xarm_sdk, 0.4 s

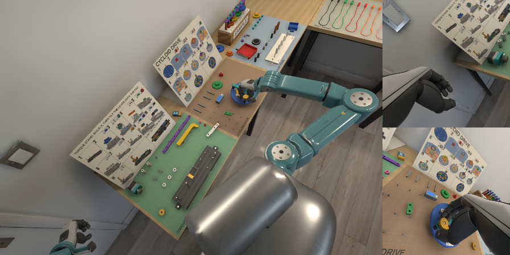R 346 -550 92, -2 0 -100, 91 -42 -2, 31, tips 15 24 124, 24 69 126, 7 70 126. L 571 318 143, -1 0 -100, -95 30 1, 16, tips 15 -31 125, 24 -63 126, 7 -63 126. Base. Camera 156 47 916, 36 -33 -87, -83 -55 -13
right.set_servo_cartesian([345.9, -550.2, 92.4, -179.1, 0.2, 65.0])
right.set_gripper_position(273)
right.move_thumb(14.8, 23.7, 124.4)
right.move_index(24.2, 69.3, 125.7)
right.move_middle(6.6, 69.8, 125.8)
left.set_servo_cartesian([570.7, 318.4, 143.3, 179.6, 0.0, -107.4])
left.set_gripper_position(145)
left.move_thumb(15.0, -31.2, 124.8)
left.move_index(24.4, -62.7, 126.0)
left.move_middle(6.5, -62.5, 125.5)
base.move(0.0, 0.0, 0.0)

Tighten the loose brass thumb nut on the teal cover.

right.set_servo_cartesian([347.1, -551.0, 93.3, -179.6, 0.0, 106.1])
right.set_gripper_position(279)
right.move_thumb(15.4, 23.9, 124.4)
right.move_index(24.5, 69.6, 125.6)
right.move_middle(6.6, 70.1, 125.8)
left.set_servo_cartesian([571.0, 318.4, 143.6, 179.6, 0.0, -107.4])
left.move_thumb(15.1, -30.6, 124.8)
left.move_index(24.4, -62.8, 125.9)
left.move_middle(6.5, -62.6, 125.6)
base.move(0.0, -0.2, 0.0)
